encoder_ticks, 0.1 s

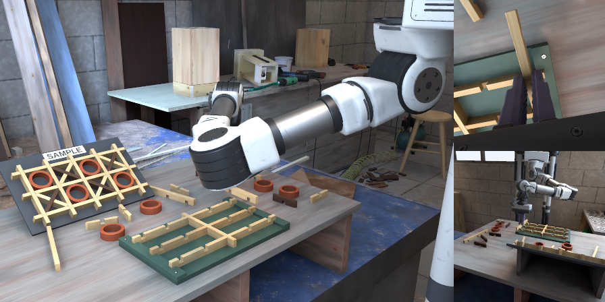R joints -53 71 93 120 108 97 -50, 648 -67 72, 1 0 -100, -29 -96 -1, 8. Torso joints 658. Base. Camera 91 888 515, 48 -82 -31, -86 -51 1
1451,2857,3101,3415,3279,3154,1478,8,658,0,0,2048

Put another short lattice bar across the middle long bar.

1378,2852,3141,3504,3286,3156,1451,0,658,0,0,2048
